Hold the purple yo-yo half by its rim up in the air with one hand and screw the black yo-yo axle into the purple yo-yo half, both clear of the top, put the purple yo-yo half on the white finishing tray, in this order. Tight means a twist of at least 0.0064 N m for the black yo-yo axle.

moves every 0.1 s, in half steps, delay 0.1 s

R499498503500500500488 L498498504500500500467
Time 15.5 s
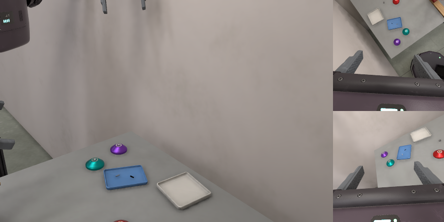C524 R426570380567540563554533422110e339483375 L472519481517586452402516493110e404452572

R505498504499504503500 L497506499501500502500
R515500510497508506477 L496518493501500506460e526516489
R531502517494518513500 L494540485504498514460e541526479
R549506525491530521465 L496560477506496522460
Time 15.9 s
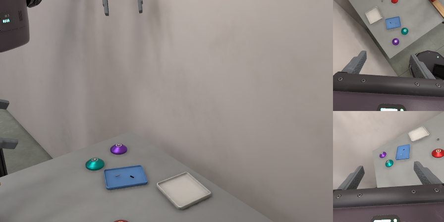C524 R430571382569545557546534418094e340480377 L472523478513588454401510492080e408455570

R566508531492542526500 L493578467508494530460
R577510534494552526481 L491592461511494535460
R580512535499562522500 L491598457514494536464
R580512535503570517487 L490598455514494536500
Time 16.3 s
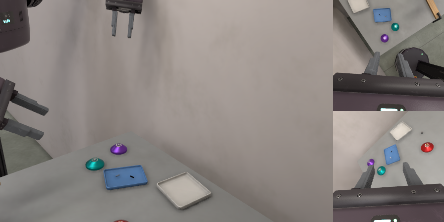C524 R447574389575560527505536407061e342476378 L471543470491592462402485488022e420465555

R577512534510574510500 L490588462514494531500
R572514532520576502500 L492574470512494525500
R564514530526572497488 L491556477508496518500
R554514526529566495500 L494536485505496513500
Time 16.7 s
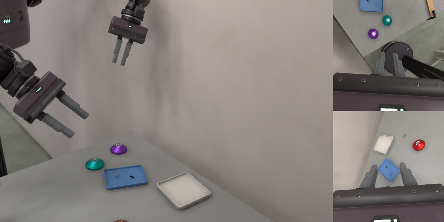C524 R463578396578562493455547424036e349495370 L470560462473591469407467482015e427477540

R547516521533564493490 L496520493502498508500
R546522520538566490500 L496510498502500503500
R545530522546572487500 L497504502
R544536523553576488490
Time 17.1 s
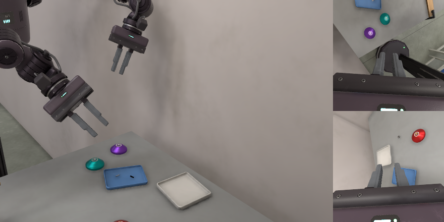C524 R474583400573562473432568472026e360533370 L469564460470591471409463481015e428481536

R541540523559578489500
R535544521561578490493
R531546521562578492500 L497498502
R524548518560578496500e558608628
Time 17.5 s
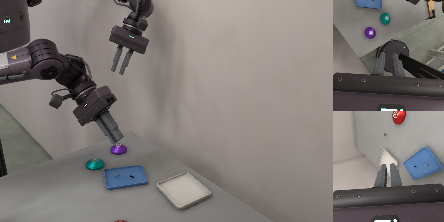C524 R482593404559573464442569544008e374563389 L469564461470591471409463480015e428480536

R522550518560580500500
R518554520559582503500
R516554521555582507500
R514554517554582513500
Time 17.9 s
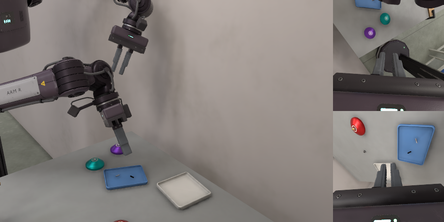C524 R487605407535589471485535592008e386577418 L469564461470591471409464481015e428480536

R513554518550582519500
R510550517545576522500
R508540514535566521500
R506530510524552518500
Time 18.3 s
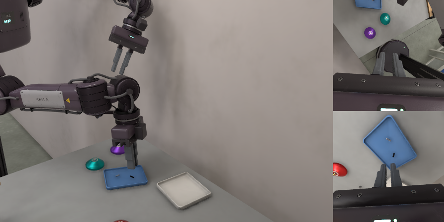C524 R489617410508599492537504593008e399572429 L469564461470591471409464481015e428480536

R503518510517536513500
R500508504509520508500
hold
hold
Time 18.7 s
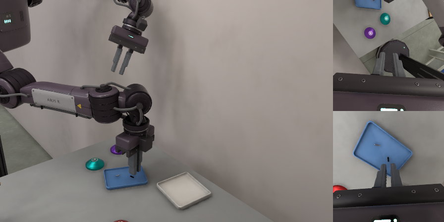C524 R490620411499600500553500585008e404569430 L469564461470591471409464481015e428480536

hold
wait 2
R498496504 L496498505
R495496503
R495496503 L496498505
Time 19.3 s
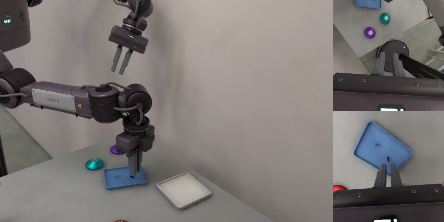C524 R490620411500600500553500585008e404569430 L469563461470591471409464481015e428480536

hold
hold
R499502503
R499510503
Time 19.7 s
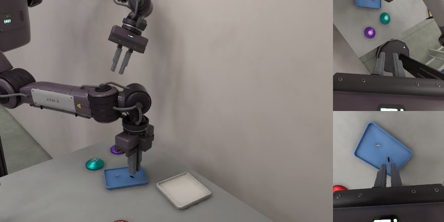C524 R490620412500600500553500585008e404569430 L469563461470591471409464481015e428480537

R499516503500502500500
R497518502
R497516502
R497512502
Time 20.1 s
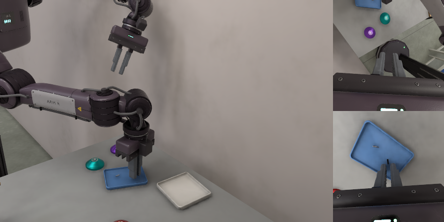C524 R490624412500600500554500584008e403569429 L469563461470591471409464481015e428480537

R499506503
R499504503
hold
hold
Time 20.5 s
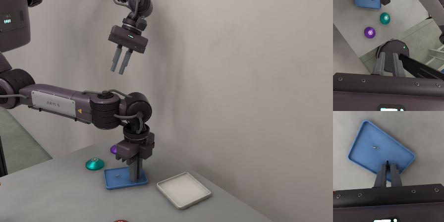C524 R490626412500600500554500584008e403569429 L469563461470591471409464481015e428480537

R497496502499500498491
hold
R498498504500500500500
hold
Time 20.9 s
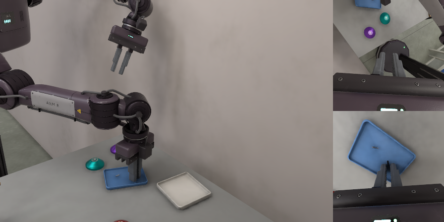C524 R490626412500600500554500584003e403569429 L469563461470591471409464481015e428480537

hold
hold
R497490502
R497482502499498498500
R494474506500486496500
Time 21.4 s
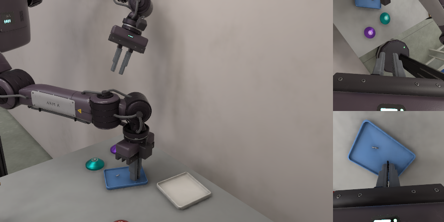C524 R490624412500600500554500584003e403569429 L469563461470591471409464481015e428480537

R492468509498472492500
R490464515492454486500
R486466520486436480500
R483472523483420478500
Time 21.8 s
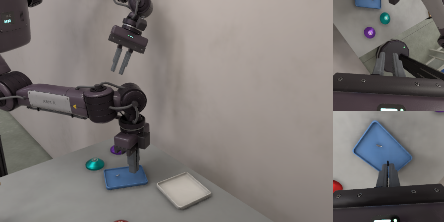C524 R489618414509600497529500596003e397574432 L469563461470591471409463481015e428480537

R482474524477410476500
R483476526473408477500e460520479
R481476527469408479500e457514458
R481476527465410479500e452506433
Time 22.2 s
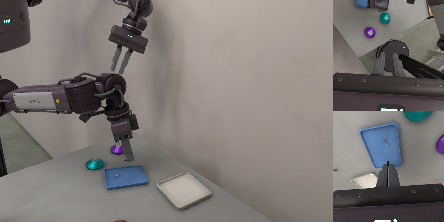C524 R485612419532595492464520591003e387580429 L469563461470591471409463481015e428480536

R481474527462412478500
R478476529458412480500
R477476532454412480500
R478476534451416480500
